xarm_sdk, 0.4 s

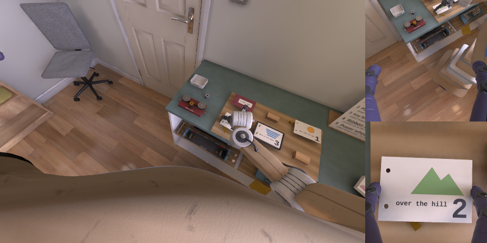R 433 -222 37, 41 -21 -89, -45 -89 0, 125, tips 0 -71 147, 0 71 147. L 175 328 524, 40 -51 -76, -80 -60 -2, 126, tips 0 75 146, 0 -74 147. Base. Head 8 62. Camera 77 11 668, 46 7 -89, 15 -99 0
right.set_servo_cartesian([432.9, -222.0, 37.5, 179.8, -27.6, -26.9])
right.set_gripper_position(846)
right.move_thumb(0.0, -71.2, 146.8)
right.move_index(0.0, 70.8, 147.2)
left.set_servo_cartesian([175.1, 328.4, 523.9, -178.5, -40.3, -53.8])
left.set_gripper_position(850)
left.move_thumb(0.0, 74.6, 146.0)
left.move_index(0.0, -74.1, 146.5)
base.move(0.0, 0.0, 0.0)
head.move(8.4, 62.2)

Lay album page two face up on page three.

right.set_servo_cartesian([428.3, -237.5, 70.6, 180.0, -27.5, -26.7])
right.set_gripper_position(746)
right.move_thumb(0.0, -60.3, 149.8)
right.move_index(0.0, 53.4, 151.4)
left.set_servo_cartesian([175.0, 328.5, 523.9, -178.5, -40.3, -53.8])
base.move(-0.1, 0.0, 0.0)
